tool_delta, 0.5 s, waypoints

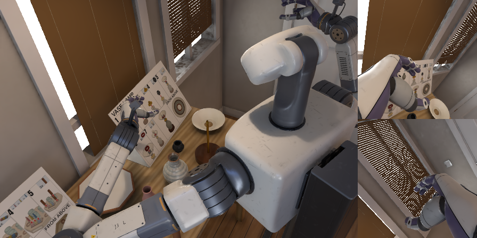R 337 502 1096, -93 15 33, 28 -27 92, 61, tips 15 9 124, 24 85 126, 6 85 125, -10 40 65, -22 39 59. L -168 686 825, 58 44 69, 71 14 -69, 61, tips 15 -9 124, 24 -85 126, 6 -85 125, -10 -40 66, -21 -39 60. Base. Camera 1066, -6 67 74, 100 9 0

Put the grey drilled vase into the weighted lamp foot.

R405423533555478467501t500499500i500499500m500500500r500501500l500500500 L333586567464447510501t500502500i500501500m500500500r500500500l500500500 B500500500
